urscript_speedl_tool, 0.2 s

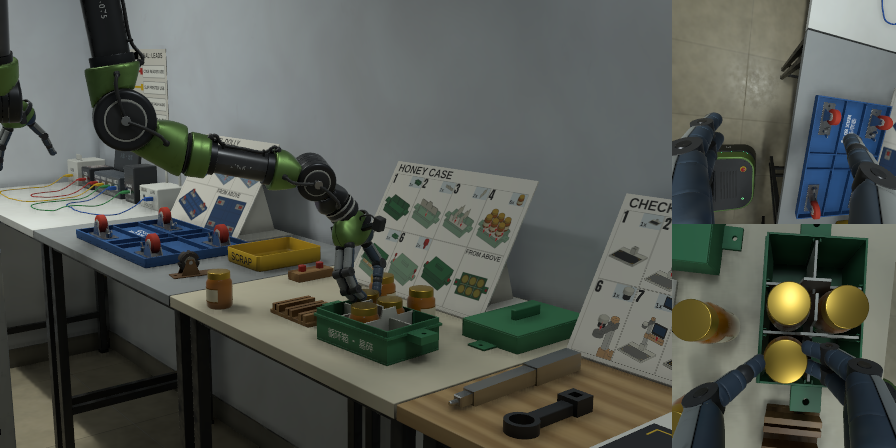R 55 426 1536, 23 94 -24, -66 -3 -75, 37, tips 0 -27 144, 12 27 146, -12 28 147. L -822 258 2262, 2 97 24, 76 -17 63, 126, tips 0 75 145, 12 -74 147, -12 -74 147. Base. Camera 507, 0 19 98, 100 0 0

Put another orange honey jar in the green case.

speedl(in_tool([-0.004, 0.002, 0.006, 0.00, 0.00, 0.00]), a=5) # right
rq_move(208) # right
set_thumb([0.000, -0.117, 0.052]) # right
set_index([0.000, 0.085, 0.033]) # right
set_middle([0.000, 0.097, 0.040]) # right
speedl(in_tool([0.000, 0.000, 0.000, 0.00, 0.00, 0.00]), a=5) # left
rq_move(0) # left
set_thumb([0.000, 0.000, 0.000]) # left
set_index([0.000, 0.000, 0.000]) # left
set_middle([0.000, 0.000, 0.000]) # left
set_base([0.000, 0.000, 0.00])
